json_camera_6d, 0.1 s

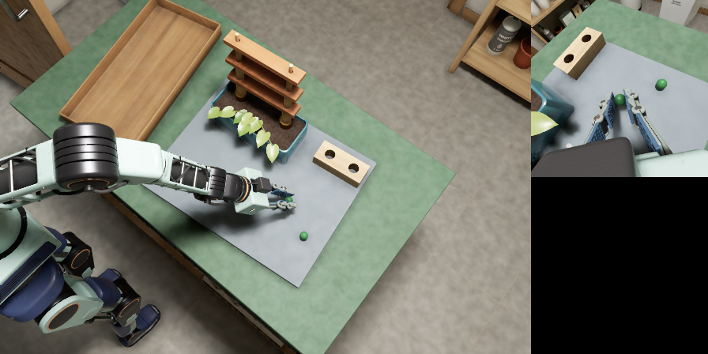R 58 59 1276, 64 16 75, 21 90 -37, 21. Base. Camera 1276, 0 -38 -93
{"arm": {"position": [0.058, 0.059, 1.276], "rotation": [0.740, -0.396, -0.544, 0.209, 0.904, -0.373], "gripper": 0.021}, "base": [0.000, 0.000, 0.000]}

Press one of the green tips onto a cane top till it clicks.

{"arm": {"position": [0.052, 0.027, 1.236], "rotation": [0.735, -0.422, -0.530, 0.249, 0.896, -0.368], "gripper": 0.000}, "base": [0.000, 0.000, 0.000]}
